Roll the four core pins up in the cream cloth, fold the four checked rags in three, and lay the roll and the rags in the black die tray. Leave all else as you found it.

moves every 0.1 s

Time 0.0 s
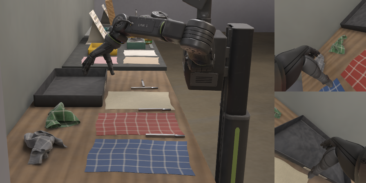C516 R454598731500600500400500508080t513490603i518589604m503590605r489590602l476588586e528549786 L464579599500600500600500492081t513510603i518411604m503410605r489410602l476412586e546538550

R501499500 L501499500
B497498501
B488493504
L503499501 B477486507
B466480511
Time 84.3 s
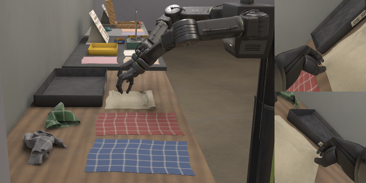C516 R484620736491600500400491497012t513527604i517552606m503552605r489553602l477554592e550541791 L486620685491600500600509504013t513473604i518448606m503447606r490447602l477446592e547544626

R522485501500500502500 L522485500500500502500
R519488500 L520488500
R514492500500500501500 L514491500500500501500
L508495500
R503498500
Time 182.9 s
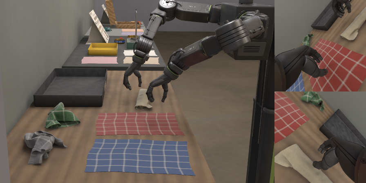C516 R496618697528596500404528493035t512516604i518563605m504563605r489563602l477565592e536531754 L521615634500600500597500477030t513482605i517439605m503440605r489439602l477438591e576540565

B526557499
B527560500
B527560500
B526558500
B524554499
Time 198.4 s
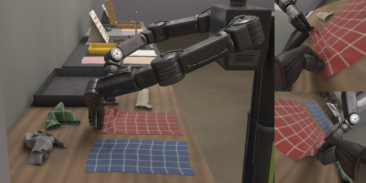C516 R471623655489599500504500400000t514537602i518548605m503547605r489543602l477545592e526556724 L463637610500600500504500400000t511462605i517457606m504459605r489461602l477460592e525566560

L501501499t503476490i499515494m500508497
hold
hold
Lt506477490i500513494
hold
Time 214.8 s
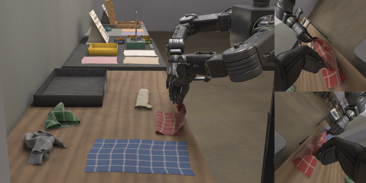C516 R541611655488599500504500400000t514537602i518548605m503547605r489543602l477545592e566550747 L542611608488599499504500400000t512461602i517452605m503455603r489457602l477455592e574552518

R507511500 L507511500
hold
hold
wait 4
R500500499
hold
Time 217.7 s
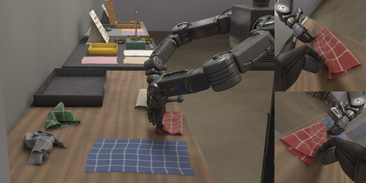C516 R522632655500600500504500400000t514537602i518548605m503547605r489543602l477545592e556559735 L522632609500600500503500400000t512461602i517452605m503455603r489457602l477455592e563561531

hold
hold
R501500500500500500500 L500500500
R500501500t500507498i499493498m500498499r500502500l500502500 L499501500t502493497i500508497m500499500r500498500l500498500
R500502500t499497501i500499499m500502500r500506500l500505500 L499502500t501503501i501501499m500495502r500494500l500495500
R500502500t498491502i500503500m500504500r500508500l500508500 L499502500t501510503i501498500m500494502r500493500l500494500
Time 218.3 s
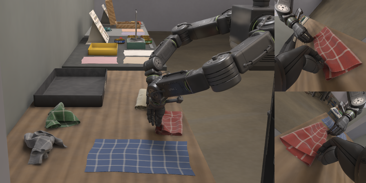C516 R521633655500600500504500400000t514536603i517549605m503548605r489546602l477548592e556560734 L521633608500600500503500400000t512463602i518451605m503453604r489453602l477452592e563562531

R500502500t498486502i500507500m500508500r500510500l500510500 L499502500t501516503i500493500m500491502r500490500l500491500
Rt499491502i500504501m500504501r500505500l500505500 L499501500t501511502i500496501m500497501r500496500l500495500
R501501500t500491501i500507501m500507501r500507500l500507500 L499501500t500510500i500493500m500494500r500493500l500493500
Ri500505500m500505500r500505500l500506500 Lt500505500i500495500m500495500r500495500l500494500
hold
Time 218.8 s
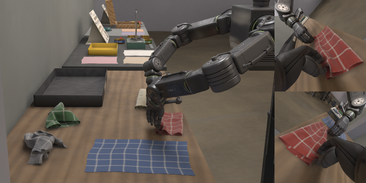C516 R521633655500600500504500400021t513522605i518556606m503556606r489556602l477558592e556560734 L521634608500600500503500400021t513478604i518444605m503444605r489444602l477443592e563562532

Rr500502500
hold
Rt500498500i500501500m500502500r500502500l500502500 Lt500502500i500498500m500498500r500498500l500498500
Rt500497500i500503500m500503500r500503500l500503500 Lt500503500i500497500m500497500r500496500l500497500
Rt500497500r500503500 Ll500497500
hold
R501498500 L501498500
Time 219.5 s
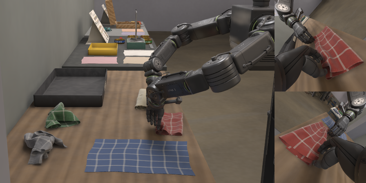C516 R521634655500600500504500400030t513518605i518561605m503561605r489561602l477563592e556560734 L520634608499600500503500400030t513482605i518439605m503439605r489438602l477437592e563562532

R499492500 L500491500
R498484500 L498484500
R495480500 L496480500
R493480500 L493480499501500500500
R489485500 L489485499
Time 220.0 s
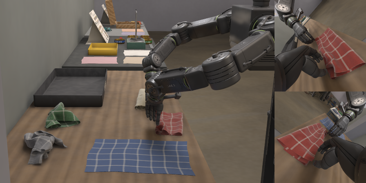C516 R520629655500600500504500400030t513518605i518561605m503561605r489561602l477563592e556558735 L519629608499600500503500400030t513482605i518439605m503439605r489438602l477437592e562560531

R485489499499500500500 L485489498
R480492500 L480492498501500500500
R476493500499500500500 L475493497
R471494501499500500500 L471494496501500500500
R468495501498500500500 L467495495502500500500
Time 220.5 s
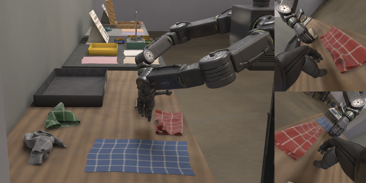C516 R512625655500600499504499400031t513518605i518561605m503561605r489561602l477563592e553558732 L511625608500600502504502400030t513482605i518439605m503439605r489438602l477437592e560560534

R465496502e487503480 L464496495e485502521
R463497502e486503477 L461497495e483502525
R462497502e485503474 L459497494e481502529
R462498503499500501500e485504472 L460498494501500501500e482504531
R465498502 L462498494e482504534
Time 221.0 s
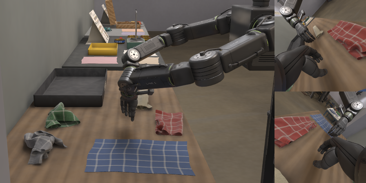C516 R494624656501600497504497400031t513518605i518561605m503561605r489561602l477563592e548559722 L493624605501600504503504400030t513482605i518439605m503439605r489438602l477437592e553561544

R469499502 L467499496e484502534
R480499501 L479499497
hold
hold
R501498500500501500500
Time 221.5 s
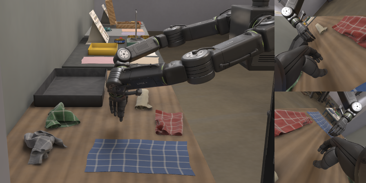C516 R486624656500600496504496400031t513518605i518561605m503561605r489561602l477563592e545560716 L484623604500600505503505400030t513482605i518439605m503439605r489438602l477437592e549562552

R502499500
hold
hold
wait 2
L502499501
hold
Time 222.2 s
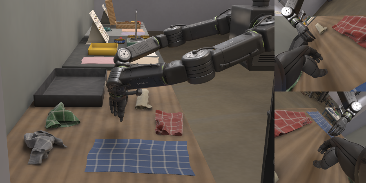C516 R486623656501600496503496400031t513518605i518561605m503561605r489561602l477563592e545560716 L484623604500600504503504400030t513482605i518439605m503439605r489438602l477437592e549562552

R502499500
hold
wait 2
B502506500
B505515500
B508527500
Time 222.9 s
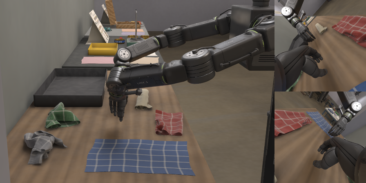C516 R486623655500600496503496400031t513518605i518561605m503561605r489561602l477563592e544560713 L484623603500600504503504400030t513482605i518439605m503439605r489438602l477437592e548562550

B511537500
L501500495 B514547500
B517554500
B519559500
B520562499
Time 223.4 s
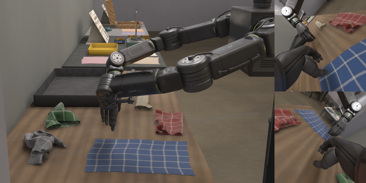C516 R478623628500600496503496400031t513518605i518561605m503561605r489561602l477563592e537560687 L477623576500600504503504400030t513482605i518439605m503439605r489438602l477437592e541562524

B520564499
B520564500
B519561500
B517556500
B515550500
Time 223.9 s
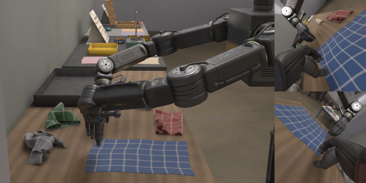C516 R469624595501600496503496400031t513518605i518561605m503561605r489561602l477563592e528560655 L467624542500600505503505400030t513482605i518439605m503439605r489438602l477437592e532562491

B513542500
B510533500
B507522500
B504511500
hold
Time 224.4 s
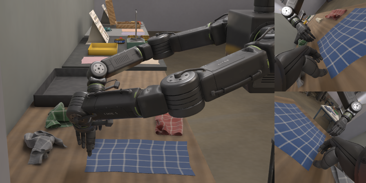C516 R465623579501600496503496400031t513518605i518561605m503561605r489561602l477563592e524560639 L463624527500600505503505400030t513482605i518439605m503439605r489438602l477437592e528562475

hold
hold
R501499499
hold
hold
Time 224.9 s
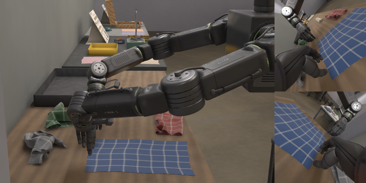C516 R465623580501600496503496400031t513518605i518561605m503561605r489561602l477563592e524560639 L463623528500600504503504400030t513482605i518439605m503439605r489438602l477437592e528562475

hold
hold
hold
hold
hold
R501504500 L502504500
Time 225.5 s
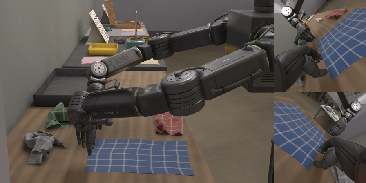C516 R465623580501600496503496400031t513518605i518561605m503561605r489561602l477563592e524560639 L463623528500600504503504400030t513482605i518439605m503439605r489438602l477437592e528562475

R501510500 L502510500
R501516500 L501516500
R501519500 L501519499
R501521500 L501521499
R501521499 L501522499
